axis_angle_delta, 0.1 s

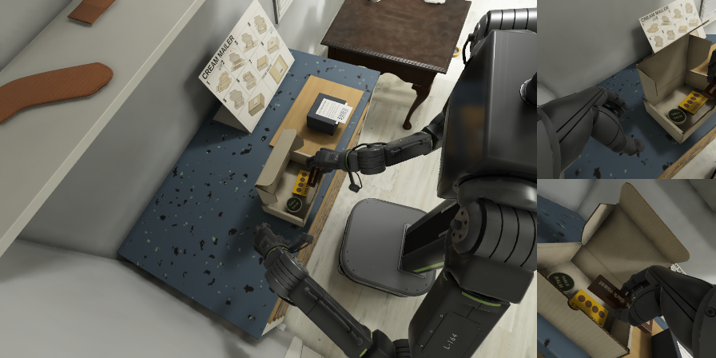R 400 1 917, 34 -4 -94, 94 -1 34, 20, tips 13 22 105, 21 55 105, 5 55 105, -9 35 47, -18 35 43. L 442 258 1002, -10 -33 -94, -95 30 0, 56, tips 12 -6 105, 18 -74 105, 3 -74 105, -10 -74 102, -24 -76 91. Base. Camera 312 391 1759, 25 -34 -91, -94 -31 -14

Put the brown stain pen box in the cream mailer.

right position: 2.6 2.1 -3.0; rotation: 0.19 0.97 -0.15 9.6; gripper: 0.5; thumb: 0.2 2.3 -0.8; index: -0.3 -1.3 -0.4; middle: 0.0 -1.1 -0.5; ring: 0.0 0.0 0.0; little: 0.0 0.0 0.0
left position: 0.0 -0.1 0.0; rotation: 0.96 0.09 -0.28 0.1; gripper: 5.6; thumb: 0.0 0.0 0.0; index: 0.0 0.0 0.0; middle: 0.0 0.0 0.0; ring: 0.0 0.0 0.0; little: 0.0 0.0 0.1
base: 0.0 0.0 0.0
